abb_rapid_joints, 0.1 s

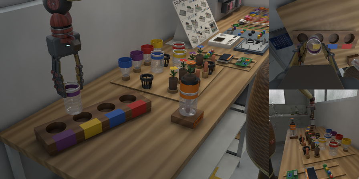R joints -51 50 14 56 0 60 47, 515 605 177, 0 0 -100, 8 -100 0, 56. Torso joints 295. Base. Camera -304 927 614, 72 -51 -47, -59 -81 -3
MoveAbsJ [-51.2,50.0,13.7,56.5,0.0,59.7,46.6], vmax, fine, tool0;
g_MoveTo 55.9;
Set_torso [295.2];
Set_base [0.0,0.0,0.0];

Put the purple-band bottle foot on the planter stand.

MoveAbsJ [-53.8,56.9,10.3,48.5,0.0,63.5,51.2], vmax, fine, tool0;
g_MoveTo 53.9;
Set_base [-0.1,0.0,0.0];
